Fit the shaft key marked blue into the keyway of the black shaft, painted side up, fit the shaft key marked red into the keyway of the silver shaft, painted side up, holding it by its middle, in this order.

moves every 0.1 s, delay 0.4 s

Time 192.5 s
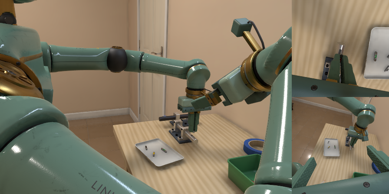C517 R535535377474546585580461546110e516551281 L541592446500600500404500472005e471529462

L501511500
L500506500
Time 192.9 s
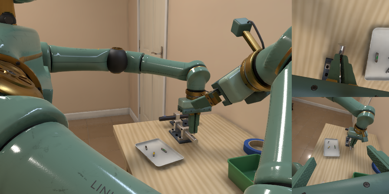C517 R535535377474546585580461546110e516551281 L542595446500600500404500472005e472530461

L500502500
hold
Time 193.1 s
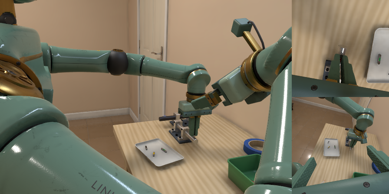C517 R535535377474546585580461546110e516551281 L542597446500600500404500472005e472531460

L500501500
hold
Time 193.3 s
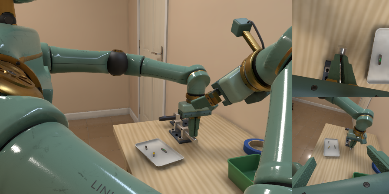C517 R535535377474546585580461546110e516551281 L542597446500600500404500472005e472531460

hold
L500501500
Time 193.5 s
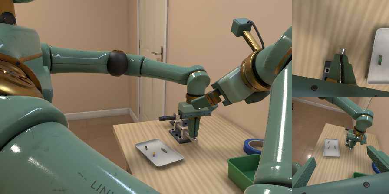C517 R535535377474546585580461546110e516551281 L542598446500600500404500472005e472532460

L500502499500500500517
hold
L500501500
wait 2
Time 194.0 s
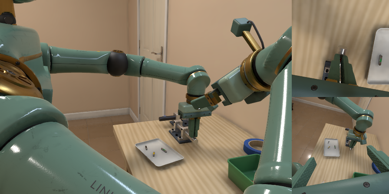C517 R535535377474546585580461546110e516551281 L542598446500600500404500472005e472532460

hold
hold
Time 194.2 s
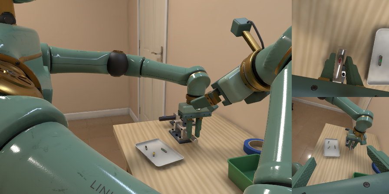C517 R535535377474546585580461546110e516551281 L542598446500600500404500472022e472532460

hold
hold
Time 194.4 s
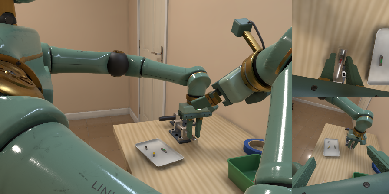C517 R535535377474546585580461546110e516551281 L542598446500600500404500472022e472532460

L499495500
L500489500500499499523
L500480499499496494500
L500473499499492488500
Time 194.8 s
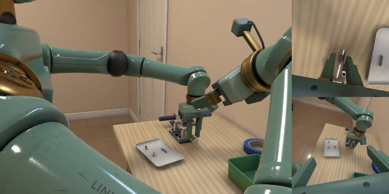C517 R535535377474546585580461546110e516551281 L542598446500600500404500472022e472532460

L497469499498488483500
L494468498497486481500e473498537
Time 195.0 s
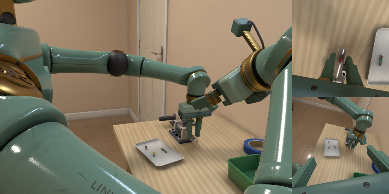C517 R535535377474546585580461546110e516551281 L542597446500600500404500472022e472531461

L490468498497485480500e472501533
L487469498498485480500
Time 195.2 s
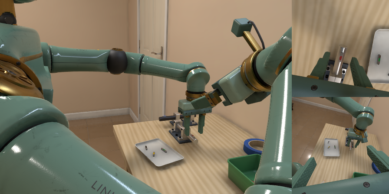C517 R535535377474546585580461546110e516551281 L542592446506600500405506468045e468528467

L484470497498486481500
L483472497497487481500
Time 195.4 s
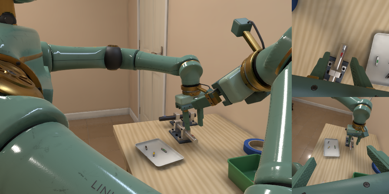C517 R535535377474546585580461546110e516551281 L542585446520598500411518459045e462527476

L485477498497488484500
L488483498498491488500
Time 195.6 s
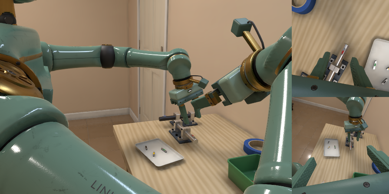C517 R535535377474546585580461546110e516550281 L540578445535594502420531448045e455527482

L493491499499495493500
hold
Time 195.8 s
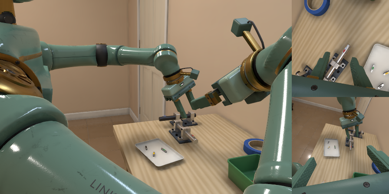C517 R535535377474546585580461546110e516550281 L536571445549587505432542440045e450527487

L500500500
hold
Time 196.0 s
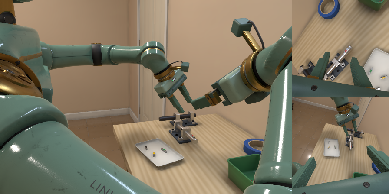C517 R535535377474546585580461546110e516550281 L533566445558581508442548434045e446527489

hold
hold
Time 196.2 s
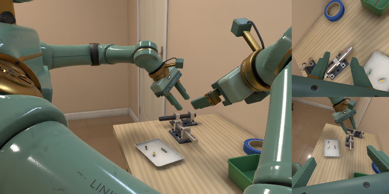C517 R535535377474546585580461546110e516550281 L532565444562578509446550432045e446527490

hold
hold
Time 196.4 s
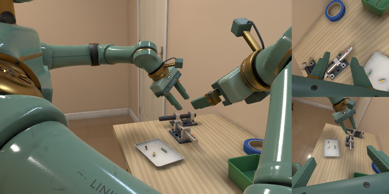C517 R535535377474546585580461546110e516550281 L532565444561578509446550432045e446527490

hold
hold
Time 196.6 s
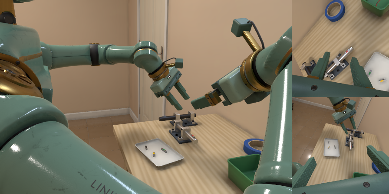C517 R535535377474546585580461546110e516550281 L532565444561579509446550432045e446527490

hold
hold
